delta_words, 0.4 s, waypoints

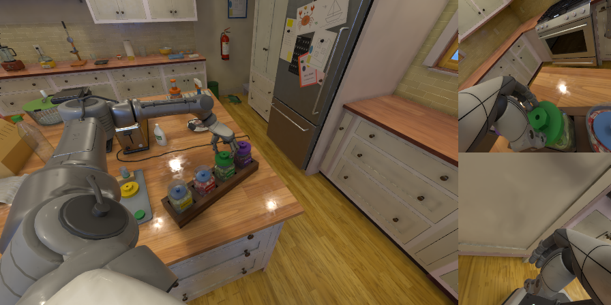R 220 1128 -329, 0 100 0, -23 0 -97, 30, tips 15 28 134, 25 74 135, 6 74 135, -11 74 131. L -23 511 601, -2 100 0, -97 -2 23, 50, tips 13 -18 134, 26 -84 135, 7 -84 135, -11 -44 70. Base. Head 35 40. Camera 1601, 0 65 76, 100 0 0

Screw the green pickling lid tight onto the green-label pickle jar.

R right 0 tipaway 0 close 1t500500500i500500500 L near 2 ccw 42 tipright 1 close 1t500499500i500500500m500500500r500500500 B500500500
